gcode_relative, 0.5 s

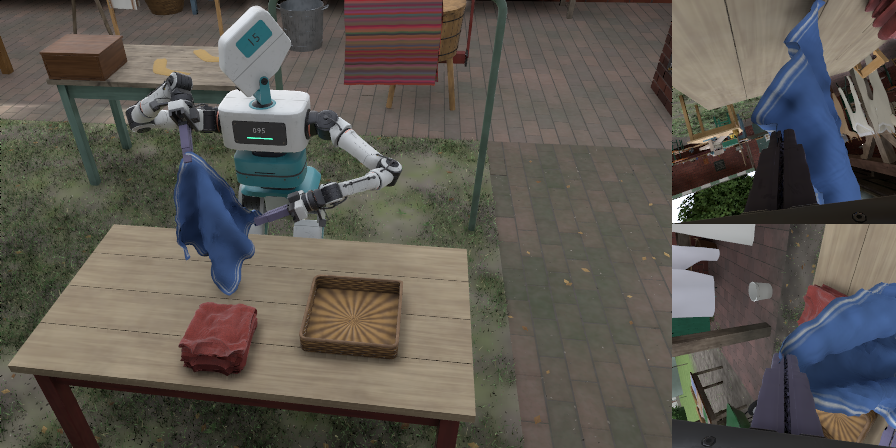R 600 -80 1252, 76 28 -59, -61 -1 -79, 2. L 527 86 988, 25 -91 -32, 96 20 17, 2. Base. Camera 1974 600 2106, -79 -14 -60, -15 99 -3

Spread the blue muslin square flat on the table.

T1 G91 G1 X23.6 Y-28.8 Z3.4 A-0.5 B-0.5 C-0.8 S0.4
T2 G91 G1 X35.5 Y28.5 Z53.6 A12.6 B-8.6 C4.5 S0.0
